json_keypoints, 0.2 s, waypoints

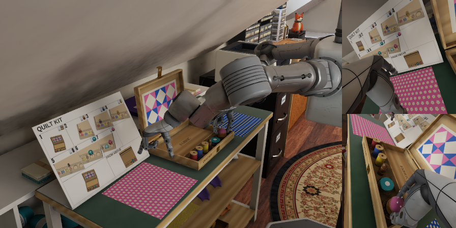R 491 76 47, 0 0 -100, 70 71 0, 24, tips 14 20 134, 16 73 135, 7 48 68, -11 46 60. L 545 503 119, 0 0 -100, -90 -43 0, 73, tips 9 10 133, 17 -111 135, 7 -47 81, -11 -43 72. Base. Camera -113 1351 738, 52 -75 -40, -82 -57 0
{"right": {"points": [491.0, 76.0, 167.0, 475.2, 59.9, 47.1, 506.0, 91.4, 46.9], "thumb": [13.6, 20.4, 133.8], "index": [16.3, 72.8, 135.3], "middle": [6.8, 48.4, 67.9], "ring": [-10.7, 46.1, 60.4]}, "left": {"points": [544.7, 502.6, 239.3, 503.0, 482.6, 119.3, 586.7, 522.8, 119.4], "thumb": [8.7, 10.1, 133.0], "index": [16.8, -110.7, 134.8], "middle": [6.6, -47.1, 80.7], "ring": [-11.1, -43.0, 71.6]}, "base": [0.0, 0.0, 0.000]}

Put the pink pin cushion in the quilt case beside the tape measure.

{"right": {"points": [490.3, 75.6, 155.8, 480.3, 65.5, 35.7, 500.5, 86.1, 35.8], "thumb": [11.6, 35.4, 130.8], "index": [17.9, 58.9, 132.1], "middle": [6.8, 48.4, 67.8], "ring": [-10.7, 45.7, 60.5]}, "left": {"points": [544.5, 502.6, 239.5, 502.9, 482.6, 119.5, 586.5, 522.8, 119.6], "thumb": [8.8, 9.9, 133.1], "index": [16.6, -112.5, 134.8], "middle": [6.4, -46.9, 80.9], "ring": [-11.0, -43.0, 72.4]}, "base": [0.0, -0.1, 0.000]}
